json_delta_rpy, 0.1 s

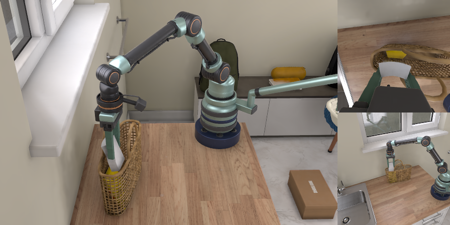R 496 -49 213, 1 0 -100, -88 -47 -1, 43. Camera 1074 596 881, -66 -52 -54, -62 79 0

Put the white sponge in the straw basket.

{"arm": {"position": {"x": -0.9, "y": 0.9, "z": -16.2}, "grip": 0.53}}
